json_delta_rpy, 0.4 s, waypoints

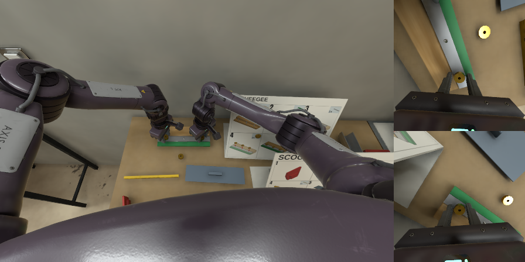R 483 -85 881, 0 0 -100, -54 84 0, 33. L 509 85 881, 0 0 -100, -84 55 0, 34. Base. Head -8 60. Camera 123 -9 1584, 49 -7 -87, -14 -99 0

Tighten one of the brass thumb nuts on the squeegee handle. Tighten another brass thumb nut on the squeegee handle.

{"right": {"position": {"x": 0.6, "y": 0.2, "z": 0.3}, "rotation": {"roll": 0.1, "pitch": 0.1, "yaw": 10.2}, "grip": 0.36}, "left": {"position": {"x": -0.8, "y": -1.2, "z": 0.5}, "rotation": {"roll": 0.0, "pitch": 0.1, "yaw": 9.9}}, "head": {"pan": -0.1, "tilt": 0.0}}
